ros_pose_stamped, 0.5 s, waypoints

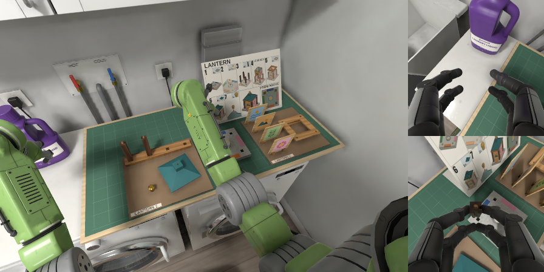R 677 -131 167, 46 -34 -82, -60 -80 0, 13, tips 18 -15 145, 18 14 146, -18 5 142, -18 -5 142. L 531 459 200, 41 40 -82, 70 -71 0, 50, tips 18 33 146, 18 -33 146, -18 -33 147, -18 33 146. Base. Camera 111 -12 710, 65 -12 -75, -17 -98 0
right_pose: {position: {x: 0.6768, y: -0.1311, z: 0.1671}, orientation: {x: 0.906, y: -0.301, z: 0.284, w: 0.092}}
right_gripper: {position: 0.0132}
right_thumb: {thumb_x: 0.0184, thumb_y: -0.0148, thumb_z: 0.1452}
right_index: {index_x: 0.0184, index_y: 0.0144, index_z: 0.1456}
right_middle: {middle_x: -0.0184, middle_y: 0.0048, middle_z: 0.1419}
right_ring: {ring_x: -0.0184, ring_y: -0.0053, ring_z: 0.1421}
left_pose: {position: {x: 0.5306, y: 0.4588, z: 0.2005}, orientation: {x: -0.882, y: -0.364, z: -0.277, w: 0.112}}
left_gripper: {position: 0.0496}
left_thumb: {thumb_x: 0.0181, thumb_y: 0.0325, thumb_z: 0.1462}
left_index: {index_x: 0.0184, index_y: -0.0331, index_z: 0.1462}
left_middle: {middle_x: -0.0184, middle_y: -0.0326, middle_z: 0.1467}
left_ring: {ring_x: -0.0184, ring_y: 0.0329, ring_z: 0.1464}
base: {forward: 0.0000, left: 0.0000, turn_left: 0.000}

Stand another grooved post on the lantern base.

right_pose: {position: {x: 0.6933, y: -0.2055, z: 0.1595}, orientation: {x: 0.778, y: -0.551, z: 0.247, w: 0.175}}
right_gripper: {position: 0.0000}
right_thumb: {thumb_x: 0.0184, thumb_y: 0.0058, thumb_z: 0.1351}
right_index: {index_x: 0.0184, index_y: -0.0167, index_z: 0.1286}
right_middle: {middle_x: -0.0184, middle_y: -0.0151, middle_z: 0.1300}
right_ring: {ring_x: -0.0184, ring_y: 0.0157, ring_z: 0.1293}
left_pose: {position: {x: 0.5307, y: 0.4588, z: 0.2003}, orientation: {x: -0.882, y: -0.364, z: -0.277, w: 0.112}}
left_gripper: {position: 0.0494}
left_thumb: {thumb_x: 0.0188, thumb_y: 0.0322, thumb_z: 0.1461}
left_index: {index_x: 0.0184, index_y: -0.0332, index_z: 0.1461}
left_middle: {middle_x: -0.0184, middle_y: -0.0328, middle_z: 0.1467}
left_ring: {ring_x: -0.0184, ring_y: 0.0326, ring_z: 0.1465}
base: {forward: -0.0001, left: 0.0001, turn_left: 0.000}
